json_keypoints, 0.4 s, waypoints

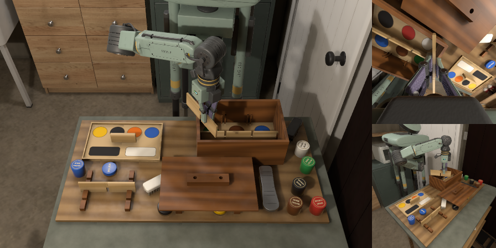R 584 51 206, 1 -1 -100, 63 -77 1, 5. Base. Camera 1466 131 1097, -68 -11 -72, -15 99 -1
{"arm": {"points": [583.4, 52.4, 325.7, 576.2, 61.0, 205.6, 591.9, 41.8, 205.8]}, "base": [0.0, 0.0, 0.000]}

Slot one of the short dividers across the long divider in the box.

{"arm": {"points": [543.8, 122.6, 313.3, 540.0, 131.8, 193.3, 548.0, 113.5, 193.3]}}
